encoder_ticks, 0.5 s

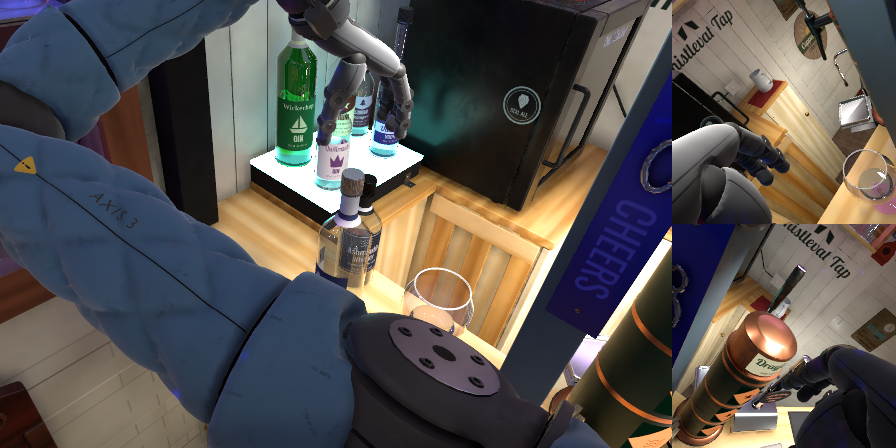R joints 143 7 -85 103 -72 93 -83, 295 55 1606, 0 0 -100, 100 0 0, 96, tips 17 -13 122, 29 106 124, 6 107 125, -18 107 121. L joints 62 109 -40 106 117 -74 -19, 324 522 1496, 0 1 -100, -92 38 0, 84, tips 17 4 124, 28 -96 125, 6 -97 125, -17 -96 121. Torso joints 679. Camera -114 207 1765, 62 48 -62, 66 -74 9
3680,2131,1085,3222,1224,3110,1106,96,17,-13,122,29,106,124,6,107,125,-18,107,121,2757,3291,1587,3254,3381,1204,1832,84,17,4,124,28,-96,125,6,-97,125,-17,-96,121,679

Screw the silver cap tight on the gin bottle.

3680,2131,1085,3223,1224,3110,1106,96,17,-13,122,29,106,124,6,107,125,-18,107,121,2774,3295,1580,3263,3377,1204,1848,84,17,3,124,28,-97,125,6,-97,125,-17,-96,121,679
